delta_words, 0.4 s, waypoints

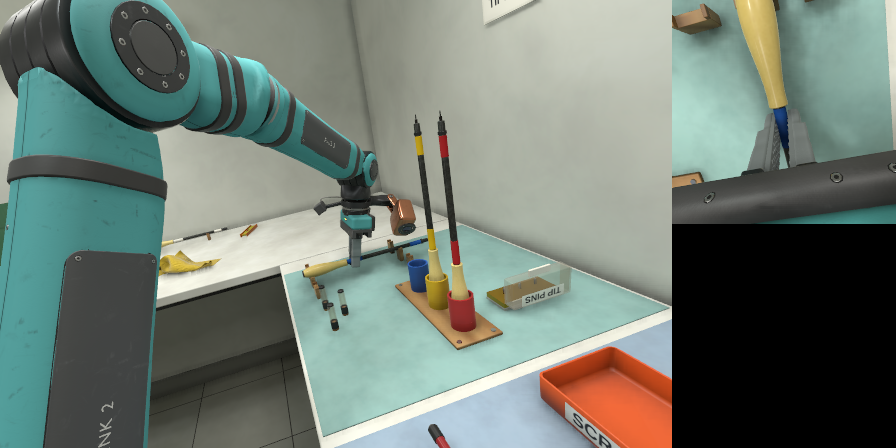R -19 328 787, -20 98 -5, -24 0 97, 10. Base. Camera 1092, -6 28 96, 98 20 0

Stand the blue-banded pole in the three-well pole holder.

R up 13 tipaway 0 close 10 B500500500
